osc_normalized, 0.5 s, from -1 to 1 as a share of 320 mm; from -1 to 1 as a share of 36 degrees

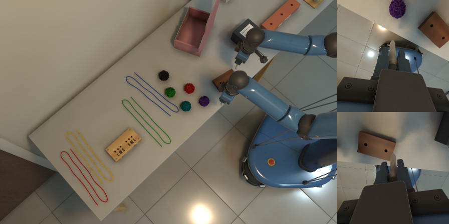R 548 -25 962, 9 0 -100, 0 -100 0, 19. L 522 191 985, 9 0 -100, 0 -100 0, 19. Base. Camera 492 750 2366, 15 -26 -95, -87 -49 0

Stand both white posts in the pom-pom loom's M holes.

[-0.017, -0.157, 0.051, 0.000, 0.000, 0.000, 1.00, 0.000, 0.000, 0.000, 0.000, 0.000, 0.000, 1.00, 0.000, 0.000, 0.000]
